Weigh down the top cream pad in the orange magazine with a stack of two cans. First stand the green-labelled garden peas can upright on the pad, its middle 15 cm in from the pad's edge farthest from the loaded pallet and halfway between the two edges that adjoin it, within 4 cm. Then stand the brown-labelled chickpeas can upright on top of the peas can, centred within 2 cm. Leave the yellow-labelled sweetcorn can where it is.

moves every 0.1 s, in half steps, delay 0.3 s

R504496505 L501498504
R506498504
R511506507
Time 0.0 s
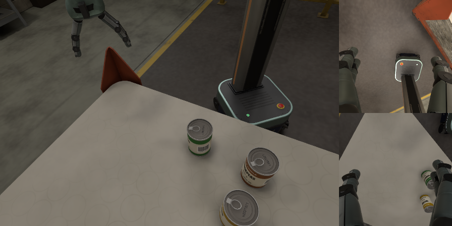C551 R443575375500600500597500525126t500425646i512574647m488574647e494495433 L721574344500600500403500476126t500575645i512426647m488426647e702529420

R522516507503498497500
R534528507504496494500
R549542502506496492500 L501498502
R561550498507494491500
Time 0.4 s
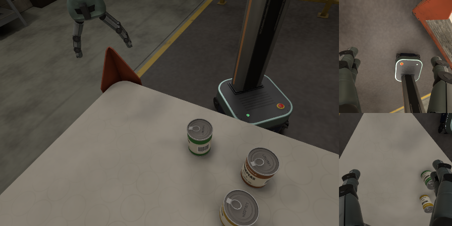C551 R445577376502600502597498525126t500425646i512574647m488574647e494495433 L721574344500600500403500476126t500575645i512426647m488426647e702529420

R574552487507492491500
R588554473506488494500
R598548459505486496500
R606540446503486497500
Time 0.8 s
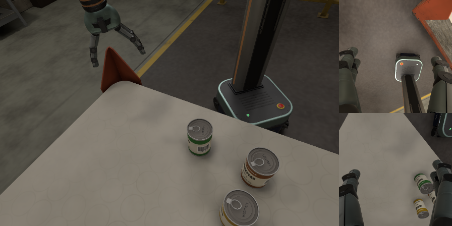C551 R456587374507600506595492529126t500425646i512574647m488574647e496506433 L721574344500600500403500476126t500575645i512426647m488426647e702528420

R611526431499486498500
R612512422496486501500
R607496418495486504500
R604484417494488506500
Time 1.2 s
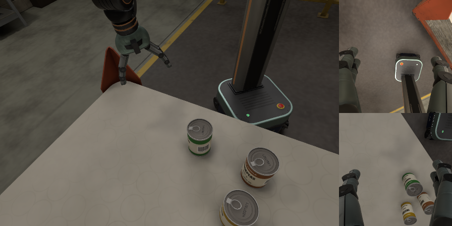C551 R477596363509599509592488538126t500425646i512574647m488574647e503519429 L721574344500600500403500476126t500575645i512426647m488426647e702528420

R595474420492492507500
R583468428490494508500
R568466440489494506500
R550468457493496505500
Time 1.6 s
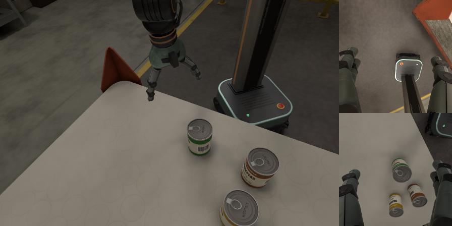C551 R498594346504600506589494546126t500425646i512574647m488574647e513529420 L721574344500600500403500476126t500575645i512426647m488426647e702529420

R533476473495498504500
R517486488
hold
hold
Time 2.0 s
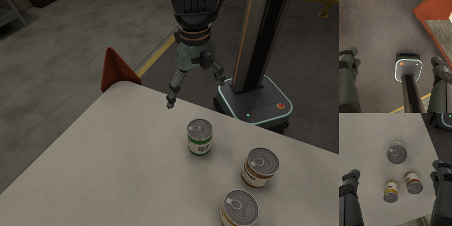C551 R509588335500600501587500549126t500425646i512574647m488574647e520532414 L721574344500600500403500476126t500575645i512426647m488426647e702529420

hold
hold
hold
R502496506
R503494508
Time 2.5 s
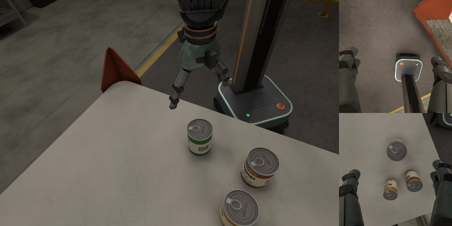C551 R509588334500600500587500549126t500425646i512574647m488574647e520532414 L721574344500600500403500476126t500575645i512426647m488426647e702529420

hold
hold
hold
R501500502 L501500504
R501508502e505512496 L501510504e501508497
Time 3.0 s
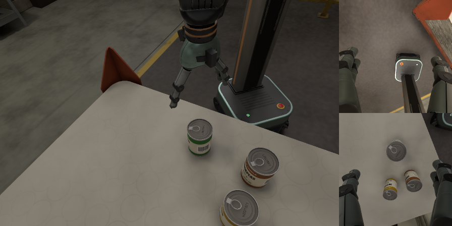C551 R509587335500600500587500549126t500425646i512574647m488574647e520532414 L721574344500600500403500476126t500575645i512426647m488426647e702529420

R503522503e503526497 L501524504e501522497
R503538503e503540497 L501540504e501536497
R501548504e505546496 L501550502e501540497
R501552502e507548495 L501554504e501544497
R501546504e505546496 L501548504e501542497
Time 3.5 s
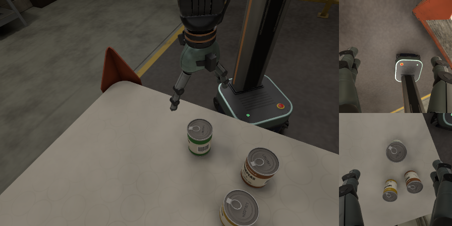C551 R509594335500600500587500549126t500425646i512574647m488574647e520536414 L721580344500600500403500476126t500575645i512426647m488426647e702533420

R501540504e503544497 L501540504e501540497
R501540504e503544497 L501540504e501538497
R501542504e505544496 L501540504e501540497
R503540501e505544496 L501542502e501538497
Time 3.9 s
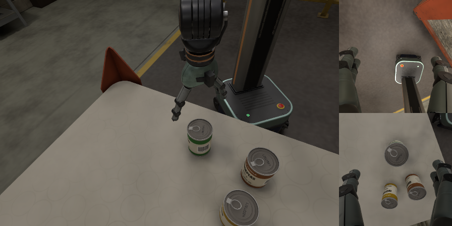C551 R509604335500600500587500549126t500425646i512574647m488574647e520546414 L721591344500600500403500476126t500575645i512426647m488426647e702543420

R503538501e503544497 L503540501e501538496
R501540504e503546497 L501542502e501540497
R501534504e501544497 L501536504e501540497
R501526504e499538496 L501526504e501536496
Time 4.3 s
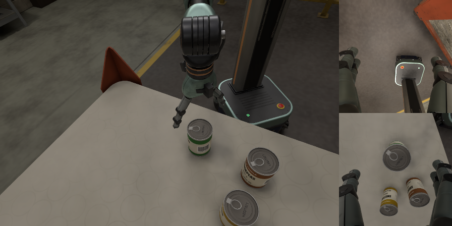C551 R509612335500600500587500549126t500425646i512574647m488574647e520555414 L721599344500600500403500476126t500575645i512426647m488426647e702551420

hold
hold
L501498504
hold
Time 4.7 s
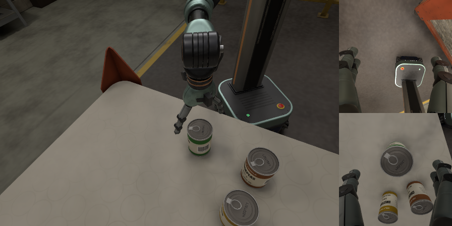C551 R509618335500600500587500549126t500425646i512574647m488574647e520562414 L721604344500600500403500476126t500575645i512426647m488426647e702559420

hold
R501512502t500504500i500496500m500496500
R501530502t500505500i500495500m500495500
R501556502
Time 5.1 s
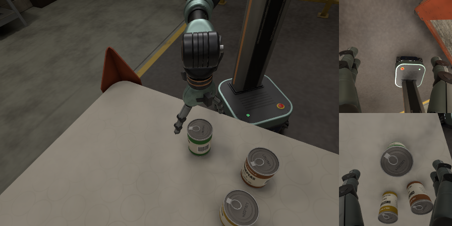C551 R509617335500600500587500549126t500425646i512574647m488574647e520562414 L721604344500600500403500476126t500575645i512426647m488426647e702559420

R503574501t500504500i500496500m500496500
R503580503t500504500i500496500m500496500
R503574503i500496500m500496500
R501552504t500503500i500496500m500496500
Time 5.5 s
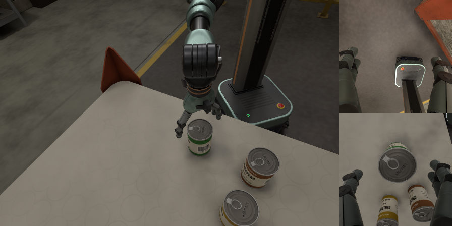C551 R509628335500600500587500549121t500430646i512568647m488568647e523564413 L721604344500600500403500476126t500575645i512426647m488426647e702559420

R501532504t500503500i500496500m500496500
R501514502i500496500m500496500
Rt500503500i500496500m500496500
Rt500503500i500496500m500496500
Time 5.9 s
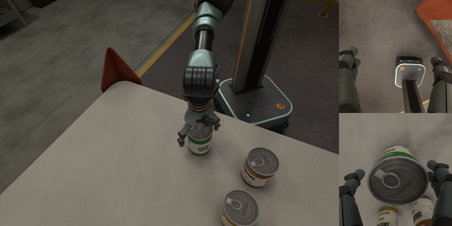C551 R509640335500600501587500549111t500435646i512563647m488563647e528567411 L721604344500600500403500476126t500575645i512426647m488426647e702559420

Rt500503500i500496500m500496500
Rt500503500i500496500m500496500
R501496504t500503500i500496500m500496500
Rt500503500i500496500m500496500
Rt500503500i500496500m500496500
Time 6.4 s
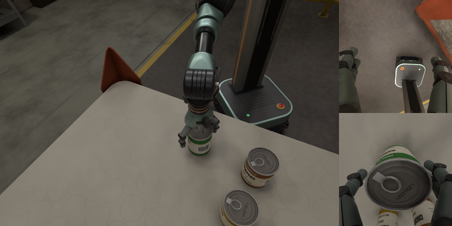C551 R509641335500600500587500549100t500440646i512557647m488557647e528567411 L721604344500600500403500476126t500575645i512426647m488426647e702559420

Rt500503500i500496500m500496500
Rt500504500i500496500m500496500
Ri500496500m500496500
Rt500504500i500496500m500496500
Rt500504500i500496500m500501500
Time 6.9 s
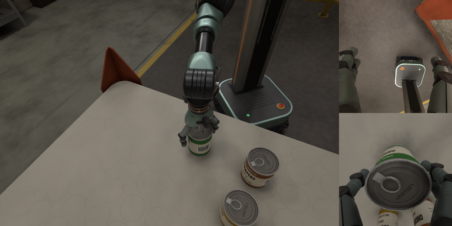C551 R509641335500600500587500549091t500444646i512552647m488552647e528567411 L721604344500600500403500476126t500575645i512426647m488426647e702559420

Ri500496500m500501500
Rt500504500i500501500
hold
Rt500503500
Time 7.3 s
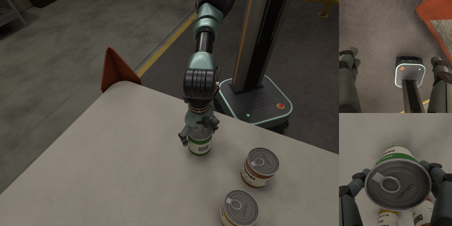C551 R509641335500600500587500549085t500448646i512549647m488551647e528567411 L721604344500600500403500476126t500575645i512426647m488426647e702559420

Rt500503500
hold
Rt500502500
hold
Rt500497500
Rt500506499i500493500m500493500
R500496500t500520497i500483499m500482499
Rt500533493i500473497m500473497
Ri500474497m500474497
Rt500534492i500471496m500471496
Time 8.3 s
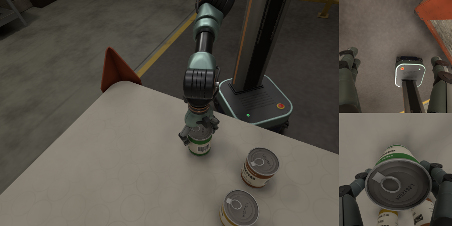C551 R509641335500600500587500549079t500454646i512549647m488550647e528567411 L721604344500600500403500476126t500575645i512426647m488426647e702559420

Rt500534492i500471496m500471496
R501488504
R503476503
R505452502
R507424502
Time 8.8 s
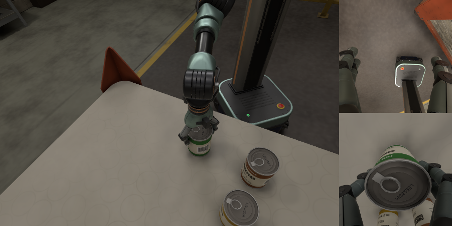C551 R509641335500600500587500549075t500456645i512547647m488548646e528567411 L721604344500600500403500476126t500575645i512426647m488426647e702559420

R525412500 L502498506
R556426495
R578452492
R578480492
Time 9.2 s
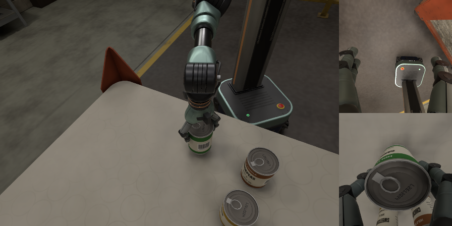C551 R510631335500600500587500549075t500456645i512547647m488548646e524565413 L721604344500600500403500476126t500575645i512426647m488426647e702559420

R564494494
R544504497
R522504501
hold
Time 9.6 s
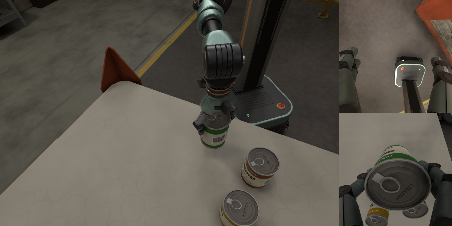C551 R524624333500600500587500549075t500456645i512547647m488548646e529569412 L721604344500600501403500476126t500575645i512426647m488426647e702559420

R503494503
hold
hold
hold
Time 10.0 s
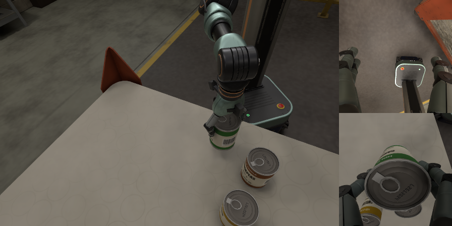C551 R528626332500600500587500549075t500456645i512547647m488548646e531570412 L721604344500600500403500476126t500575645i512426647m488426647e702559420

R501508504
R501522504
R501534504
R501536504
R501534504
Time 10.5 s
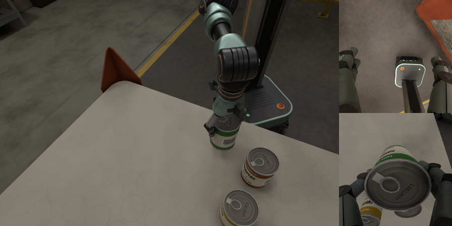C551 R528628332500600501587500549075t500456645i512547647m488548646e532570412 L721604344500600500403500476126t500575645i512426647m488426647e702559420

R501530504
R501522502
R503516503
R503508503
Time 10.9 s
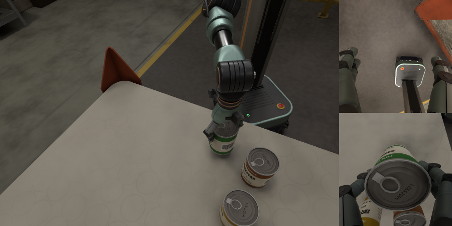C551 R528637332500600501587500549075t500456645i512547647m488548646e534572412 L721604344500600500403500476126t500575645i512426647m488426647e702559420

R501502504
hold
hold
R501498504t500526495i500478497m500478498
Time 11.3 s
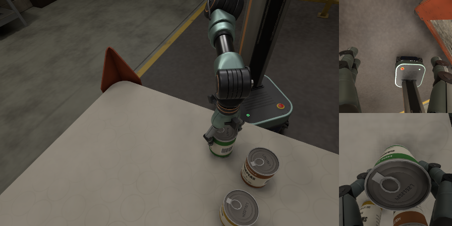C551 R528641332500600500587500549075t500456645i512547647m488548646e536572411 L721604344500600500403500476126t500575645i512426647m488426647e702559420

Rt500509499i500493500m500492500
Rt500499500i500501500m500501500
Rt500498500i500502500m500502500
Rt500497500i500503500m500503500
Rt500497500i500504500m500504500
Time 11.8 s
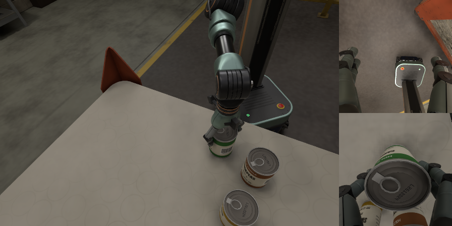C551 R528641332500600500587500549077t500454645i512548647m488549646e536572411 L721604344500600500403500476126t500575645i512426647m488426647e702559420

Rt500487500i500510500m500510500
R501496502t500490500i500507500m500507500
Ri500504500m500503500
Rt500498500
hold
